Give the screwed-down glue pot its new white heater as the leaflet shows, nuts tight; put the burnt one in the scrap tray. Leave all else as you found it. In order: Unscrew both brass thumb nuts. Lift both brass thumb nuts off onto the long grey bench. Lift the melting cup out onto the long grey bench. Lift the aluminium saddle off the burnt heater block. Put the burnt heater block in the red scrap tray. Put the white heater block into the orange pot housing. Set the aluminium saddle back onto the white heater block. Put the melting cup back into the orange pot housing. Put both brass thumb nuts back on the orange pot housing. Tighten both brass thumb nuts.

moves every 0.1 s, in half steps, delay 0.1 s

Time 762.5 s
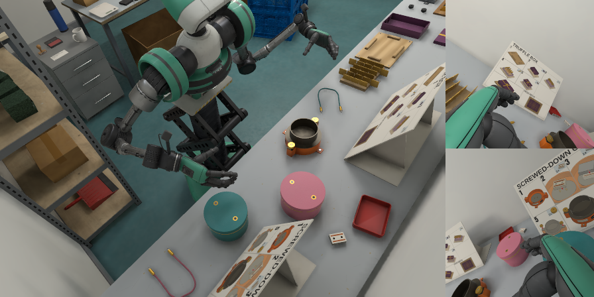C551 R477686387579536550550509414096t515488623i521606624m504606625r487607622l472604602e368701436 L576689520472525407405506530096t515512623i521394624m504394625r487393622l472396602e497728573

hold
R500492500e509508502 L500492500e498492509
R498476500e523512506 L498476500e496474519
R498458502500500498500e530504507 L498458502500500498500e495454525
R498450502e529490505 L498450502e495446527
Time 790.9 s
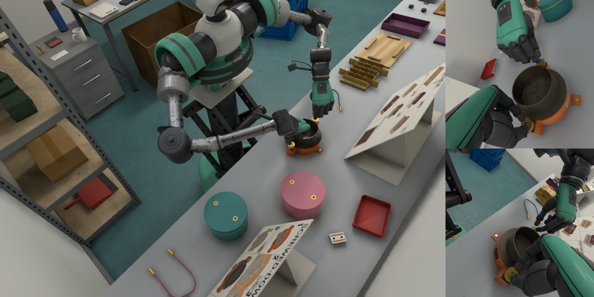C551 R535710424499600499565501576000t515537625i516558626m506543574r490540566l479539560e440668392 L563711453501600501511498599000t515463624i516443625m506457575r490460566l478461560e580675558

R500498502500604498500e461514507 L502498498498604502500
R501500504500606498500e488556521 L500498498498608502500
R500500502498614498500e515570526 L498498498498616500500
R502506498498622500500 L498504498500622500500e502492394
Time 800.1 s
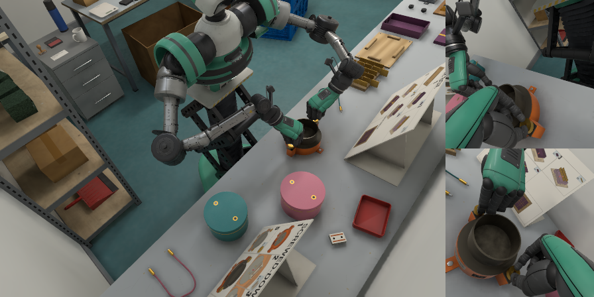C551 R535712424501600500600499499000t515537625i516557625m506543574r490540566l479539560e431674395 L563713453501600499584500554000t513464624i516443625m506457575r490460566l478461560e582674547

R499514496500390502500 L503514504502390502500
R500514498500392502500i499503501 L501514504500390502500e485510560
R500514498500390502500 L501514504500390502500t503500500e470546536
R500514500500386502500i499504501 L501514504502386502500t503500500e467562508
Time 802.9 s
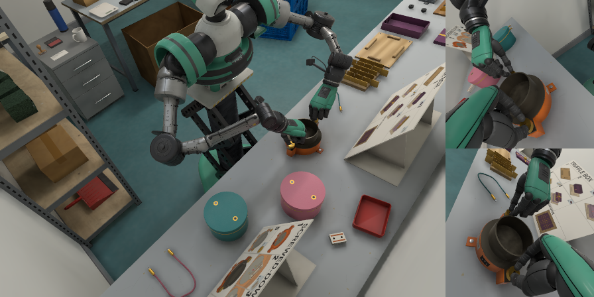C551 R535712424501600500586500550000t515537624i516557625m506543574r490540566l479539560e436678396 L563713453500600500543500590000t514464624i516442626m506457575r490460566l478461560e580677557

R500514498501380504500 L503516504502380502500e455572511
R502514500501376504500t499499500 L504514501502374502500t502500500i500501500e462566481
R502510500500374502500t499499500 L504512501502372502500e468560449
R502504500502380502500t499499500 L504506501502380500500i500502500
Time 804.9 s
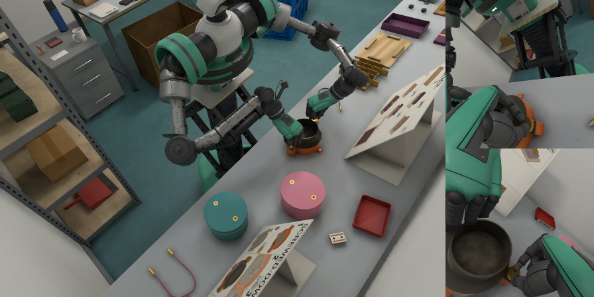C551 R535712424501600501588500453000t514536624i516558626m506543574r490540566l479539560e436680397 L563713453501600500599499510000t515462624i516441626m506457575r490460566l478461560e582675535

R500514498500382502500e461440475 L500518502500382502500e496506609
R499514496502388502500e487436474 L502518502501388504500t502501501i500501500
R499514496502394502500e513460483 L502518502501392504500
R499514496502394502500 L502518502501392504500t505502501
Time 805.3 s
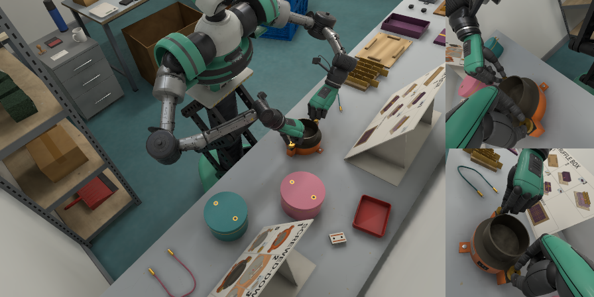C551 R535712424500600499595500533000t515536624i516557626m506543574r490540566l479539560e433669392 L563713453501600500561499579000t512462624i516441626m506457575r490460566l478461560e582674554

R501514496500392502500 L500518502500390502500t505503501i500502499
R502514498500390502500 L500518502500390502500t506503501i500503499
R502514498501386504500 L500518502498388502500t506504501
R502514498501382504500 L500518500498382502500i500504499
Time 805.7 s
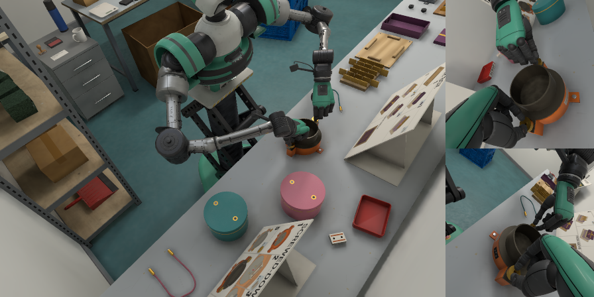C551 R535712424501600500546500589000t515536624i516557626m506543574r490540566l479539560e447670393 L564713453501600501488500599000t513462624i516441626m506457575r490460566l478461560e580676558

R502514500500378502500i500501500 L502518500500378502500i500504499
R502514500500396502500e592490523 L502518500500396502500t505504502i500504499
R502514500500442502500 L500518500500442500500t504504502i500504499
Rt499502500
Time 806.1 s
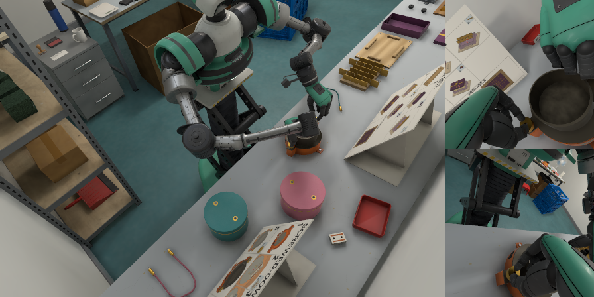C551 R535712424501600500477500597000t516535625i516556625m506543574r490540566l479539560e462669396 L564713453500600499427500568000t515463624i516442626m506457575r490460566l478461560e577684548

R500514500500496502500 L500518502502496500500
Rt499503500i500503501
Rt499503500 L500518500t503504501
R502514500i499504501
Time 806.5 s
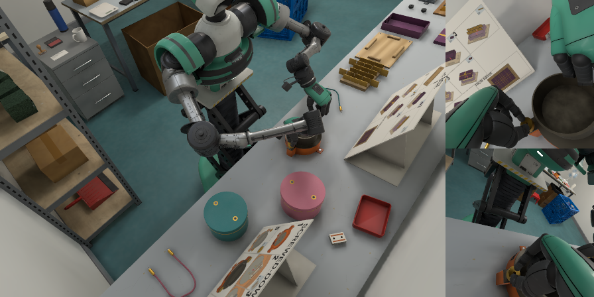C551 R535712424501600500470500595000t515535625i516556625m506543574r490540566l479539560e464669397 L564712453500600499422500562000t516463625i516443626m506457575r490460566l478461560e577685545

Rt499503499
R500510500t499500499i498508501 L500514500t502507501i500500499
R500494500t499494499i498514501 L498500500t502514500i499493499
R502482500t499486499i498522500 L498486500500502500500t502522500i499485499
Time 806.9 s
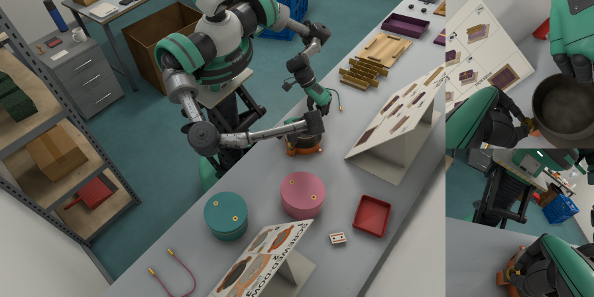C551 R535712424500600500470500595000t515535625i516557625m506543574r490540566l479539560e464669396 L564713453500600500422500562000t516464624i516442625m506457575r490460566l478461560e577685545

R502480500500502500500t500485500i499516500 L498482500498518498500t499517500i498482499
R498488502500506500500t501490500i500506500 L498488500498536498500t497505500i499489501
R498498502500508500500t501496500i501498500 L498496500500544500500t497498500i500497501
R500500502500508500500 L500498500500546500500
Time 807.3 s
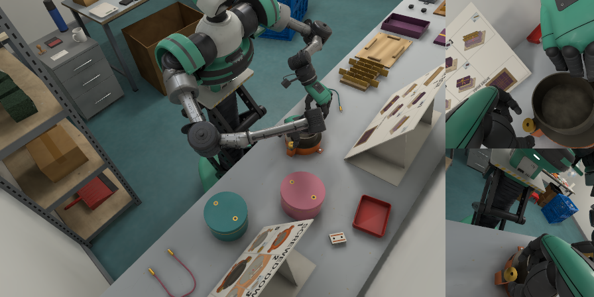C551 R535709424500600500472500596024t514521624i514577625m506543574r490540566l479539560e464668396 L564711453500600500431500572027t517483625i514425625m506457575r490460566l478461560e578683548

R502500500500508500500 L502500500498546500500
R500500500500508500500i500499500 L500500500498546500500t500499500
R500500500500508500500 L500500500498544500500i500501500
R498504500500506500500 L500502500498540500500
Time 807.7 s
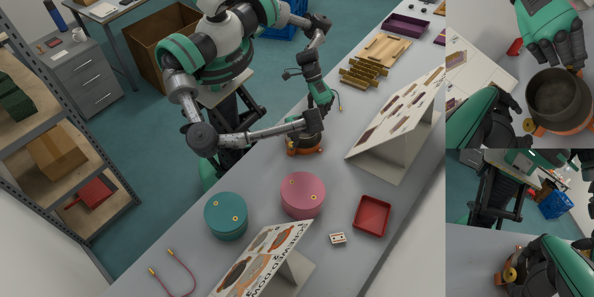C551 R535709424500600500478500598023t515520624i515573625m506543574r490540566l479539560e462668396 L564710453501600500462500592024t515480625i515426625m506457574r490460566l478461560e579678556

R498518500 L500516500500524500500
R500532500 L500530500
R500530500 L500530500500502502500
R500520500 L500520500
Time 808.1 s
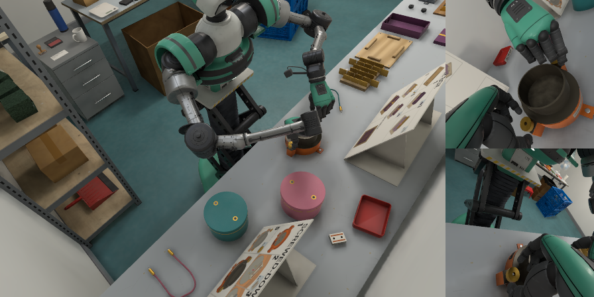C551 R535713424500600500480500598023t515520624i515573625m506543574r490540566l479539560e462670396 L564714453500600500476500597023t515480625i515427625m506457574r490460566l478461560e579678558

L500510502
hold
hold
R500500500 Lt500499500
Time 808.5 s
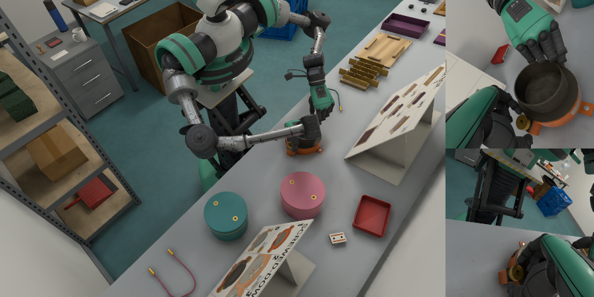C551 R535715424500600500480500598023t515520624i515573625m506543574r490540566l479539560e462671396 L564716453500600500476500597023t515480625i515427625m506457574r490460566l478461560e578679559

Rt500505500i500496500 L500500498t500494500i500505500
R502500500
Ri500496500 Lt500494500i500505500
Rt500504500i500496500 Lt500495500i500505500
Ri500496500 Lt500495500i500505500
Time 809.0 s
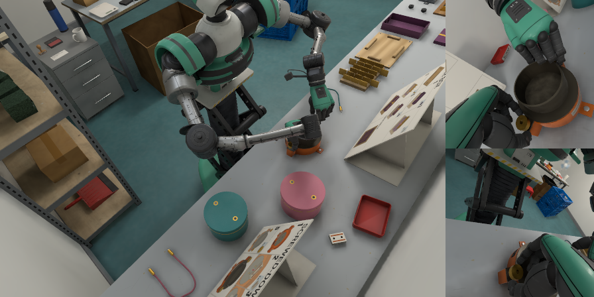C551 R535715424500600500480500598017t515525624i515569625m506543574r490540566l479539560e462671396 L564716453500600500476500597014t515473625i515431626m506457574r490460566l478461560e578679559

Rt500504500i500495500 Lt500495500i500505500
Rt500504500i500495500 Lt500497499i500503499
Rt500504500i500495500 Lt501492497i501508497m500500498r500500498l501499498
Rt500502499i500497499 Lt501487496i502513496m500500497r500500497
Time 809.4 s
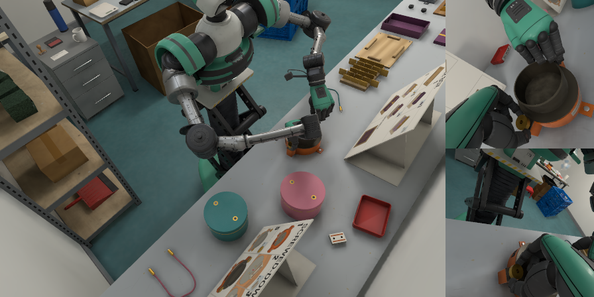C551 R535715424500600500480500598011t515528624i515565626m506543574r490540566l479539560e462671396 L564716453500600500476500597011t515472625i515434626m506457574r490460566l478461560e578679559

R500500500500498500500t501507498i501492498m500500498r500500498l500500498 L500500500500496500500t501485496i502514496m500500497l501500497
R500500500500484500500t501513496i502487496m500500497r500500497l501500497 L500498500500484500500m500500497r500500497l501500497e501500494
R500500500500470500500t501514496i502487496m500500497r500500497 L500498500500468500500t501488497i501511497m500500497r500500497
R500498500500462500500t501514496i502486495m500500497r500500497l501501497 L500498500500460500500t502490497i501509497m500500497r500500497l500500498
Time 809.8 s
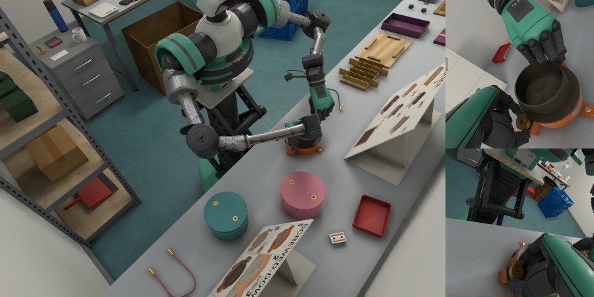C551 R535715424500600500473500596009t515529624i516563625m506543572r490540564l479539558e465670397 L564716453500600500469500595010t515470624i515435625m506456571r490460562l479461556e578679557

R500498500500458500500i502486496m500500497r500500497e532486508 L500498500500460500500t502491498i501508498m500500497r500500497l500500498
R500496500500458500500m500500497r500500497l501501498e531472504 L500496500500460500500t501490497i501509498m500500497l500500498
R500496500500460500500i502487496m500500497r500500497l500500498e531460502 L500496498500460500500t501488497i501511498m500500497r500499497l500499498
R500494500500460500500e531454502 L500494498500458500500t501487496i502512497m500500497l500499498
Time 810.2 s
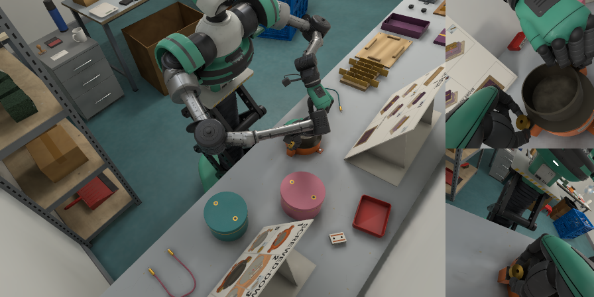C551 R535715424500600500449500586009t515529624i516563625m507544568r490540561l479540555e470667398 L564716453500600500446500584010t515471624i515435625m506456567r491460560l479461554e577683554

R500490500500462500500m500500497r500501497l500500498e529454503 L500492500502462500500t502486496i502513496m500500497l500499498
R500488500500476500500e519464503 L500488500502476500500m500499498r499499499
R500484500e506474499 L500484500r499499499l500499499
R502478498500508500500m500501498r499501499l500501499e497474494 L504478499500506498500t501488497i502510497m500499499
